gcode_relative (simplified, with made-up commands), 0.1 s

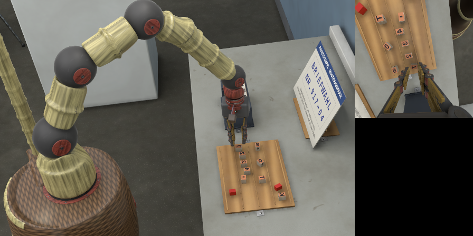R 637 42 59, 1 0 -100, -83 56 0, 26. Camera 6 -1232 1385, 24 73 -64, 90 -41 -13

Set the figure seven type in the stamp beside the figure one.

G91 G1 X-0.3 Y0.0 Z-5.8 A0.0 B0.0 C-0.3 S26.1
